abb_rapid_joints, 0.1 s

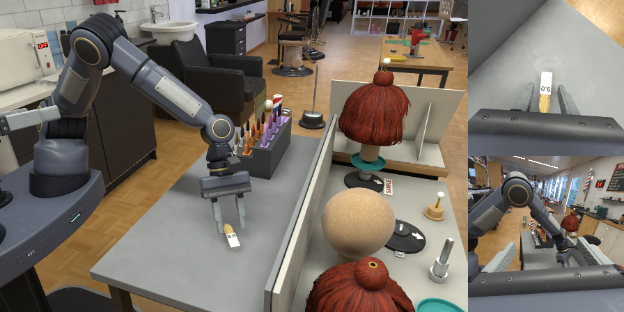R joints 40 -13 26 126 76 79 47, 342 -89 358, 29 95 -7, 93 -27 24, 110. L joints -30 54 -47 87 59 46 85, 595 118 37, 29 -39 -88, -80 -60 0, 42. Torso joints 467. Base. Camera 836 -460 559, -32 82 -48, 93 36 -2
T_ROB_R: MoveAbsJ [39.7,-12.7,26.3,126.3,75.8,78.6,47.3], vmax, fine, tool0;
T_ROB_R: g_MoveTo 110.0;
T_ROB_L: MoveAbsJ [-29.8,54.1,-46.5,87.1,59.5,46.3,85.3], vmax, fine, tool0;
T_ROB_L: g_MoveTo 41.7;
Set_torso [467.4];
Set_base [0.0,0.0,0.0];

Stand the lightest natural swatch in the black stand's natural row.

T_ROB_L: MoveAbsJ [-28.4,55.5,-45.0,87.0,60.8,44.8,83.7], vmax, fine, tool0;
Set_base [0.0,0.2,0.0];
